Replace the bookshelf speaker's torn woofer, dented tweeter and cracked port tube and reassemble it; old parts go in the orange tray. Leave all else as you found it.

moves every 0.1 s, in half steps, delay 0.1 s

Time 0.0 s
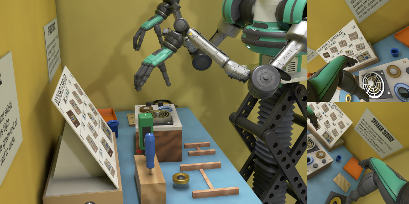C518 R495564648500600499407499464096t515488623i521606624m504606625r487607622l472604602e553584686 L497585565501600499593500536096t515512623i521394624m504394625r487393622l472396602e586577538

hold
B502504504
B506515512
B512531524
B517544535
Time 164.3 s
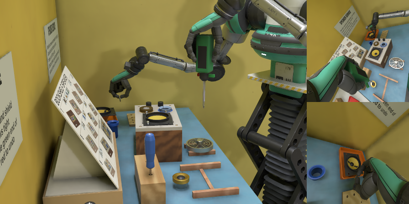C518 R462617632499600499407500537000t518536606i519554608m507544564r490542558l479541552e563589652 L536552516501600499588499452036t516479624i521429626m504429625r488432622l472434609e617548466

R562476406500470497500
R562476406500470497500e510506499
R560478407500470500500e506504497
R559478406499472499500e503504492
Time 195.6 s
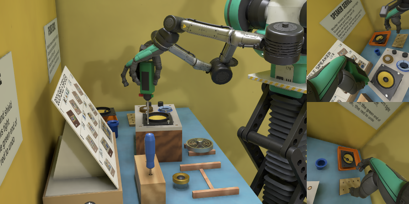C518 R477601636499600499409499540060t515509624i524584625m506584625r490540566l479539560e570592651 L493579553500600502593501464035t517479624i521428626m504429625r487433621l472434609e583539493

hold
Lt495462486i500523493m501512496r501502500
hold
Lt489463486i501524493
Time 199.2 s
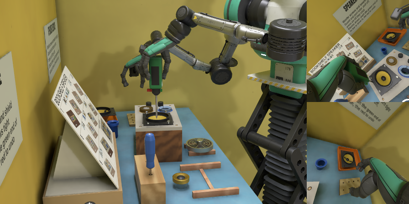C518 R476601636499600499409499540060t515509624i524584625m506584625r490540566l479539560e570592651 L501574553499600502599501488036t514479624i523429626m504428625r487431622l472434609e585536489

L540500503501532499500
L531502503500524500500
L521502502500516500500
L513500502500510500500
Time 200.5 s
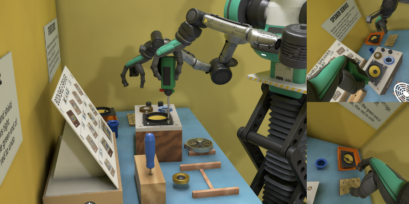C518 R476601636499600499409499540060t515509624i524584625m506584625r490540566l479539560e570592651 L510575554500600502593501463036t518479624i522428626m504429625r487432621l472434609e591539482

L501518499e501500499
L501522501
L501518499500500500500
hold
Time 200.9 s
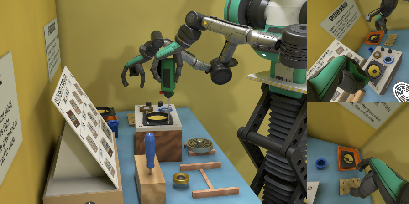C518 R476601636499600499409499540060t515509624i524584625m506584625r490540566l479539560e570592651 L510577554501600502593500463035t518479624i523428626m504429625r487432621l472434609e591539482

L500518497
hold
hold
hold
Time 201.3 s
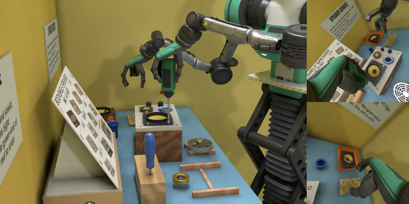C518 R477601636499600499409499540060t515509624i524584625m506584625r490540566l479539560e570592651 L510577554500600502593501463035t518479624i523428626m504429625r487433621l472434609e591539482

L501518499t501462485
hold
hold
hold
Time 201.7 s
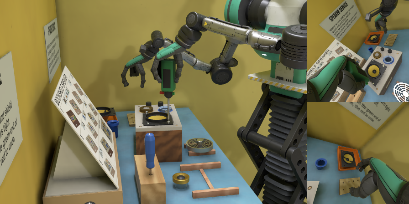C518 R477601636499600499409499540060t515509624i524584625m506584625r490540566l479539560e570592651 L510577554500600502593501463035t518479624i523428626m504429625r487433621l472434609e591540482

hold
hold
hold
Lt500462486
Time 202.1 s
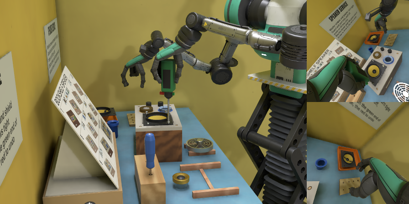C518 R477601636499600499409499540060t515509624i524584625m506584625r490540566l479539560e570592651 L510578554500600502593500463035t518479624i523428626m504429625r487433621l472434609e591540482

hold
hold
L500514497
hold
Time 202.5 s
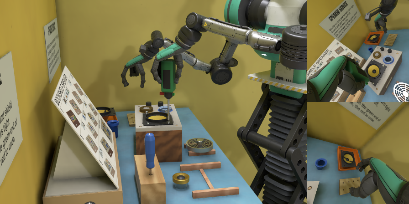C518 R477601636499600499409499540060t515509624i524584625m506584625r490540566l479539560e570592651 L510578554500600502593500463035t517479624i523428626m504429625r487432621l472434609e591540482

L501514496
hold
L501516499
hold
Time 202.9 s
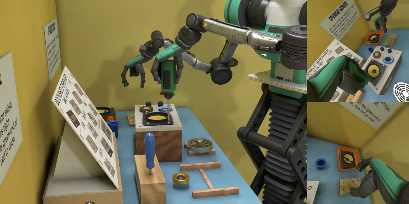C518 R477601636499600499409499540060t515509624i524584625m506584625r490540566l479539560e570592651 L510578554500600503593500463035t517479624i523428626m504429625r487432621l472434609e591540482

hold
L500516497
hold
L500516497
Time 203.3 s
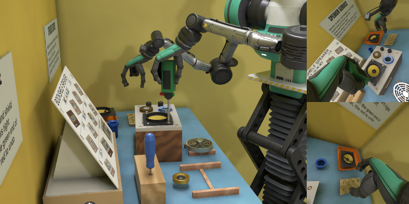C518 R477601636499600499409499540060t515509624i524584625m506584625r490540566l479539560e570592651 L510578554500600503593501463035t517479624i523428626m504429625r487432621l472434609e591540482

hold
hold
hold
hold
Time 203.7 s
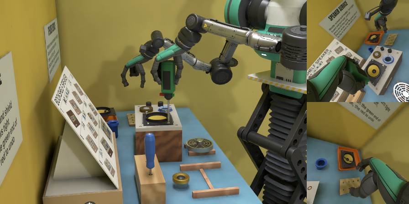C518 R477601636499600499409499540060t515509624i524584625m506584625r490540566l479539560e570592651 L510579554500600503593501463035t518479624i522428626m504429625r487433621l472434609e591540483

Lt498462486i498523493m501512497
L501514499
hold
L503514500t491462486i500525493r500501500
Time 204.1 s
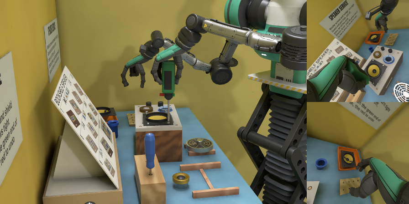C518 R477601636499600499409499540060t515509624i524584625m506584625r490540566l479539560e570592651 L510579554500600502593501464034t523478624i520427626m504431625r488435620l472434609e591540482

hold
Lt486463485m501508497r500502500
hold
Lt485463485
Lt484463485r500502500
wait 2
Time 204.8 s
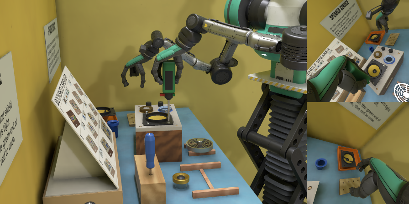C518 R477601636499600499409499540060t515509624i524584625m506584625r490540566l479539560e570592651 L510579554500600502594501465034t524478624i519427626m504431625r487436621l472434609e591540482

L503506500t483463485r501503499
L503498500499504499500
L503496500499492499500
L501496499501478499500
L501496499500470500500
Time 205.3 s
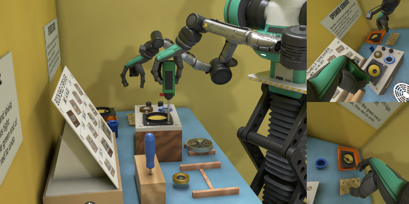C518 R476601636499600499409500540060t515509624i524584625m506584625r490540566l479539560e570592651 L510578554500600502596500471035t522478624i520427626m504430625r488435621l472434609e591540483

L501496499499466499500
L500496500499466499500i501524493m501511497
L500494500501464499500
L501494499500468500500t492462486i500521494
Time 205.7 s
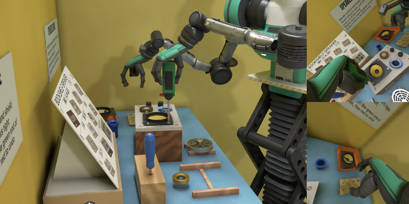C518 R476601636499600499409499540060t515509624i524584625m506584625r490540566l479539560e570592651 L510578554500600502600500493036t514479624i522428626m505429625r488431622l472434609e589540485

L501492499499472499500
L501492499499484499500t498462486i498518494r501510497
Lt501463487i498517495
hold
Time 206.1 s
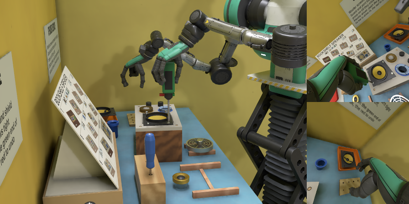C518 R476601636499600499409500540060t515509624i524584625m506584625r490540566l479539560e570592651 L510577554499600503599501513035t506480624i523431626m506428626r488428622l472434609e587540488

Lt506464488i498515495r500510497
L501496501
L501486504t507464488m499512496e497486500
L500476508499504499500t508463487i499517495
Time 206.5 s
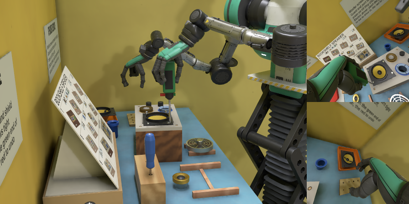C518 R476601635499600499409499540060t515509624i524584625m506584625r490540566l479539560e570592651 L510577554500600502599500513035t507480624i522430626m505428626r487429622l472434609e587539488

L498476524500514500500t508462487m500513496
L497486542500524500500
L497494557500530500500t507461486i498518495
L495496564500534500500
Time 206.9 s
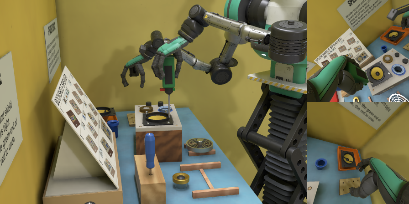C518 R476601635499600499409499540060t515509624i524584625m506584625r490540566l479539560e570592651 L510574560500600502600500501036t510480624i523430626m505428626r487430622l472434609e584537491

L495496566500536500500t508461486
L497496565501534501500
L497498559501532501500e484498530
L498498552501528501500t505461486i499520494r501507498e487484521
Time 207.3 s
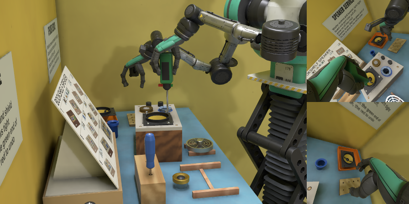C518 R476601636499600499409499540060t515509624i524584625m506584625r490540566l479539560e570592651 L509574571501600502598499480036t514480624i522429626m505428626r487431621l472434609e582537496

L498500538500522500500e489478517
L498502524500514500500e493482510
L500502511e497484503
L501500504e500482497
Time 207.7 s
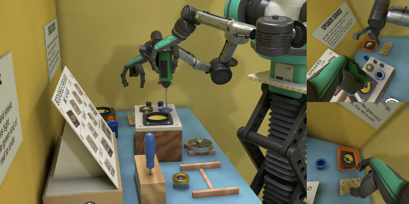C518 R476601636499600499409499540060t515509624i524584625m506584625r490540566l479539560e570592651 L509574580501600502593499464036t515480624i522429626m505429626r487432621l472434609e579534500

L501498501
hold
Lt505461486m499511496r501507498
hold
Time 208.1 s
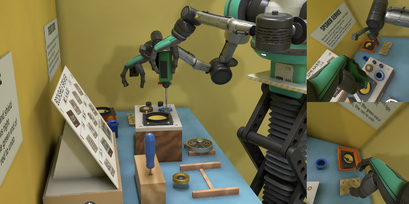C518 R476601636499600499409499540060t515509624i524584625m506584625r490540566l479539560e570592651 L509575580501600502593500464036t515480624i522429626m505429626r487432621l472434609e579532500

hold
L500500500503502503500e501496496
L501504501e504490490
L501514501503500503500e501490496
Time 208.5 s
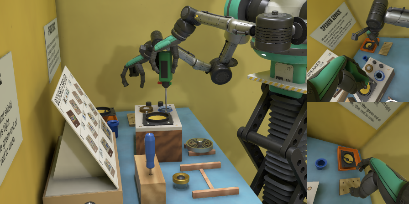C518 R476601636499600499409499540060t515509624i524584625m506584625r490540566l479539560e570592651 L508575581500600503593501463036t517479625i522428626m504429625r488433621l472434609e579531499

L500522500e500496500
L500516500e501500499
L501514499e500504500
L500514497e500508500
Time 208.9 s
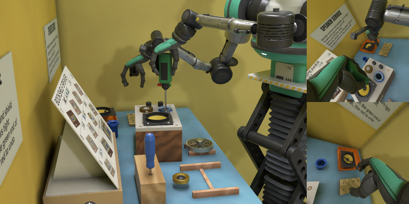C518 R477601636499600499409499540060t515509624i524584625m506584625r490540566l479539560e570592651 L508577581499600504593503463035t518479624i522428626m504429625r488434621l472434609e580530499

Le500506500
L499514496t500462486i499522494
L500516497
hold
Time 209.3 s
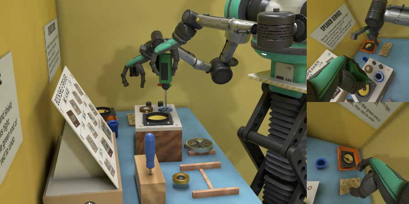C518 R477601636499600499409499540060t515509624i524584625m506584625r490540566l479539560e570592651 L508577581499600504593503463035t519479624i522428626m504430625r488434621l472434609e580531499

hold
hold
Lt499462486m501510497r501506498
hold
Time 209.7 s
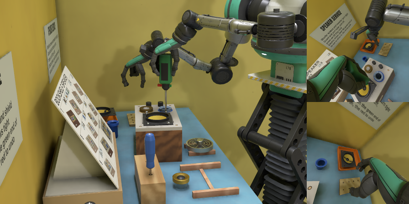C518 R477601636499600499409499540060t515509624i524584625m506584625r490540566l479539560e570592651 L508577581499600504593503463035t519479624i522428626m504430625r488434621l472434609e580531499

hold
hold
hold
Lt498462486
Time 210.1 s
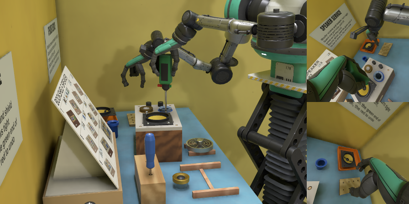C518 R477601636499600499409499540060t515509624i524584625m506584625r490540566l479539560e570592651 L508578581499600504593502463035t518479624i522428626m505429625r488434621l472434609e580531499

hold
L500512497
hold
L499514499
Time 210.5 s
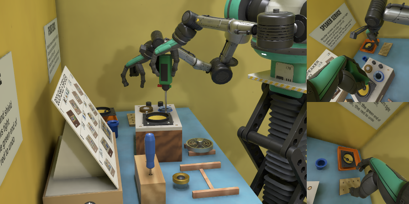C518 R477601636499600499409499540060t515509624i524584625m506584625r490540566l479539560e570592651 L508578581499600504593502463035t517479624i522428626m505429625r488433621l472434609e580531499

hold
hold
L501514499
hold
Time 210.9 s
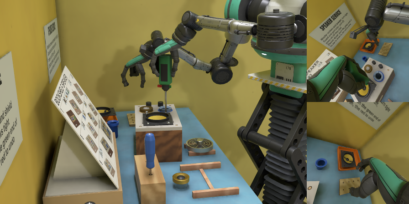C518 R477601636499600499409499540060t515509624i524584625m506584625r490540566l479539560e570592651 L508578581499600504593502463035t517479624i522428626m505429625r488433621l472434609e580531499

L500514497
hold
L500514497
hold
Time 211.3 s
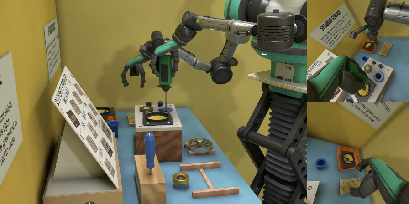C518 R477601636499600499409499540060t515509624i524584625m506584625r490540566l479539560e570592651 L508578581499600504593503463035t517479624i522428626m505429625r488433621l472434609e580531499

hold
L500514500t495462486i499522493m500509498
hold
Lt488462486i500524493r500503499
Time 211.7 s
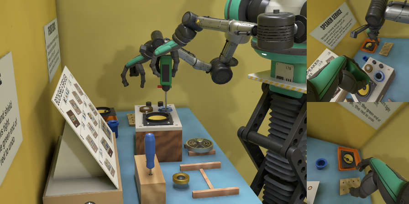C518 R477601635499600499409499540060t515509624i524584625m506584625r490540566l479539560e570592651 L508579580499600504593503465034t524479624i520427626m504432625r488438619l472434609e580531499

hold
Lt486462485
hold
Lt485462485
Lt484462485m501507498
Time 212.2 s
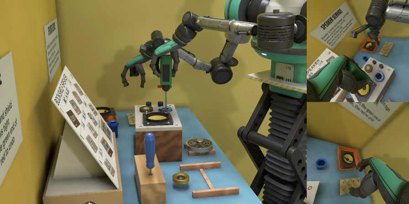C518 R477601636499600499409499540060t515509624i524584625m506584625r490540566l479539560e570592651 L508579581499600504594503465034t524479624i520427626m504431625r488438619l472434609e580531499

hold
hold
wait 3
L500504500
L500496500499504499500
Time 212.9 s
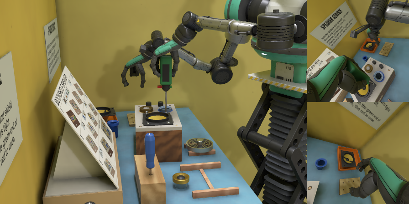C518 R477601636499600499409499540060t515509624i524584625m506584625r490540566l479539560e570592651 L508579581499600504594503465034t523479624i520427626m504431625r487437620l472434609e579531499

L500494500499492499500
L500494500500478500500
L500494500500470500500
L500494500500466500500e493488516
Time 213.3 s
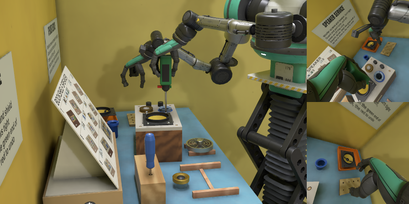C518 R476601636499600499409500540060t515509624i524584625m506584625r490540566l479539560e570592651 L508578581499600504596502473035t520479624i520427626m504430625r487436620l472434609e579531500

L500494500500464500500t489462485i501523493m501510497r502506498
L501492499500464500500
L501492499500468500500t493462485i500520494
L501490499500472500500
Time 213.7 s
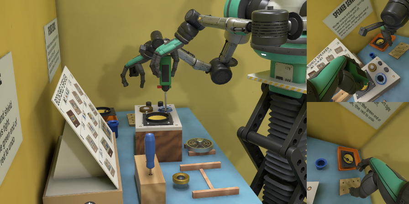C518 R476601636499600499409500540060t515509624i524584625m506584625r490540566l479539560e570592651 L508578581498600504600502500036t511479624i523429626m505428626r488430621l472434609e577529504

L503490500499484499500t498463486i498517495r501509497
Lt501464487
Lt506464488i498514496r500510497
Lt508464488r500510497
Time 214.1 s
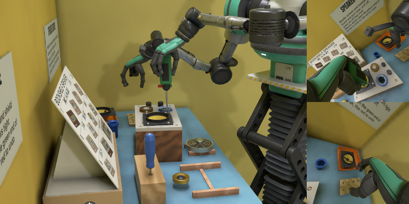C518 R476601636499600499409499540060t515509624i524584625m506584625r490540566l479539560e570592651 L508577581498600504599502513035t503479623i523431625m505427626r488427621l472434609e576529507

Lt509464489
Lt509464489
L500492500t509464488
L499480499500502500500t509463488i498516496
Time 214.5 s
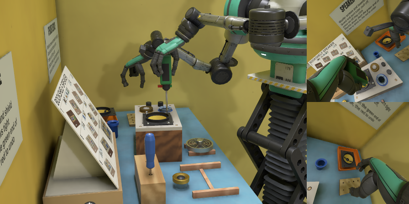C518 R476601636499600499409499540060t515509624i524584625m506584625r490540566l479539560e570592651 L508577581498600503599501512035t507479624i523430626m505428626r488428621l472434609e576529507

L490476499500508500500t509462487i498517495m499512496
L477480497499518501500
L466490497500528503500t508462486i498519494
L462494495501532501500e500500497
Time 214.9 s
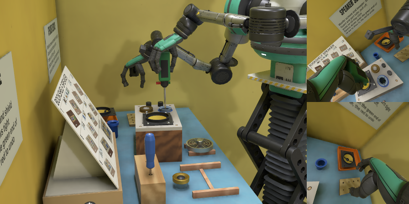C518 R476601636499600499409499540060t515509624i524584625m506584625r490540566l479539560e570592651 L506574581498600503600502506036t511480624i522429626m505428626r488430620l472434609e576528507

L459496495500534500500e501502499
L459496495500536500500e500504503
L460498497501534501500e497508508
L463498497501530501500
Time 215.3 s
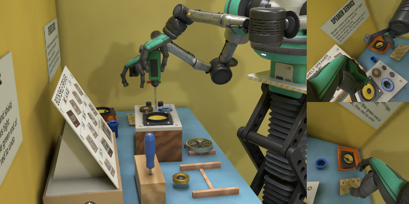C518 R476601636499600499409499540060t515509624i524584625m506584625r490540566l479539560e570592651 L498574580499600503598501482036t515479624i521428626m504428626r488431620l472434609e576528507

L469500497500524500500
L480502497500518500500
L490500499500510503500
L496500499500504503500
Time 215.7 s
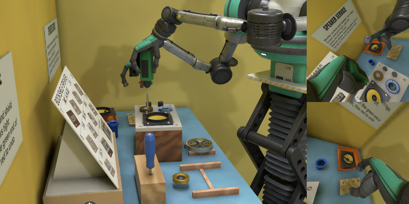C518 R476601636499600499409499540060t515509624i524584625m506584625r490540566l479539560e570592651 L491574580500600504594501465036t515479624i521428626m504428626r488431620l472434609e575530510

hold
hold
Lt505462487i499521494
hold
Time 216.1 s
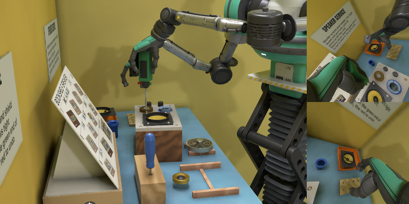C518 R476601636499600499409499540060t515509624i524584625m506584625r490540566l479539560e570592651 L491574579499600504593502463036t515479624i521428626m504428626r488431620l472434609e576531510

hold
hold
L501498499504500499500
L501500499510500499500e503496489
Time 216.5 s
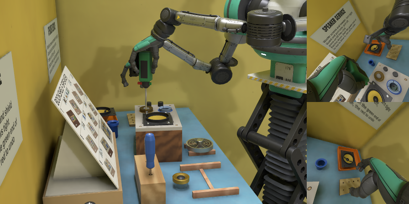C518 R476601636499600499409499540060t515509624i524584625m506584625r490540566l479539560e570592651 L490575579499600504593502463036t517479625i521428626m504429626r488432620l472434609e576531510

L501502499t501462486i500522494
L503504500e500488494
L501514501e500496500
L500522500
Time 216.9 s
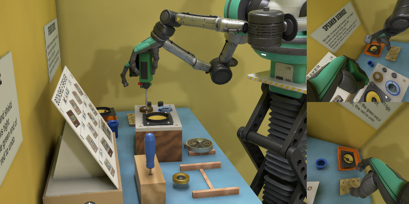C518 R476601635499600499409499540060t515509624i524584625m506584625r490540566l479539560e570592651 L491575579500600508593503463036t517479625i522428626m504429626r488432620l472434609e576530508

L501518501
hold
L501516499
hold
